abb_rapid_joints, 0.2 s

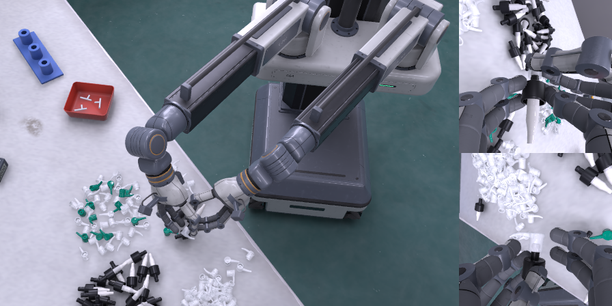R joints 29 99 263 28 -91 93, 726 -407 155, 34 35 -87, -39 -79 -47, 31, tips 0 -25 145, 12 24 147, -12 24 147. L joints -34 94 262 31 -49 114, 703 -386 155, 36 -72 -60, -14 -68 72, 16, tips 0 16 145, 12 -17 146, -12 -17 146. Torso joints 397. Camera 1194 -309 1208, -55 -1 -84, -9 99 5
T_ROB_R: MoveAbsJ [28.6,99.4,263.1,28.2,-90.8,92.5], vmax, fine, tool0;
T_ROB_R: g_MoveTo 31.2;
T_ROB_R: Set_thumb [0.0,-24.7,145.4];
T_ROB_R: Set_index [11.5,23.6,146.7];
T_ROB_R: Set_middle [-11.5,23.5,146.8];
T_ROB_L: MoveAbsJ [-34.0,93.8,261.8,31.3,-48.8,114.3], vmax, fine, tool0;
T_ROB_L: g_MoveTo 16.4;
T_ROB_L: Set_thumb [0.0,16.4,144.5];
T_ROB_L: Set_index [11.5,-16.9,145.8];
T_ROB_L: Set_middle [-11.5,-17.2,146.0];
Set_torso [397.5];

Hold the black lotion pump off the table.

T_ROB_R: MoveAbsJ [28.8,99.9,263.4,28.2,-91.3,92.5], vmax, fine, tool0;
T_ROB_R: g_MoveTo 31.3;
T_ROB_R: Set_thumb [0.0,-24.3,145.4];
T_ROB_R: Set_index [11.5,23.8,146.7];
T_ROB_R: Set_middle [-11.5,23.6,146.7];
T_ROB_L: g_MoveTo 1.4;
T_ROB_L: Set_thumb [0.0,-17.0,124.3];
T_ROB_L: Set_index [11.5,10.6,133.3];
T_ROB_L: Set_middle [-11.5,9.9,132.6];
